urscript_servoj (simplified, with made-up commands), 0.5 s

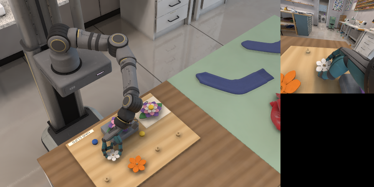R joints -53 94 -83 85 -130 -53 -66, 580 -97 30, 51 -26 -82, -45 -89 0, 25, tips 13 13 104, 13 65 105, 5 36 60. Torso joints 540. Base. Camera 1142 -400 1083, -53 42 -74, 63 78 -1
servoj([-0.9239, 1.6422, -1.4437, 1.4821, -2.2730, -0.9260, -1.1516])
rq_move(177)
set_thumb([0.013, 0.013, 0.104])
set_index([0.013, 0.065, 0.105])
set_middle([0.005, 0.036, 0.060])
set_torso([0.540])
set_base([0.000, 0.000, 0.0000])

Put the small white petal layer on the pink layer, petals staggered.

servoj([-1.1142, 1.4720, -1.4978, 1.7415, -2.2886, -0.8273, -1.3914])
rq_move(223)
set_thumb([0.013, 0.018, 0.104])
set_index([0.014, 0.059, 0.105])
set_middle([0.005, 0.036, 0.057])
set_base([0.000, 0.000, -0.0002])
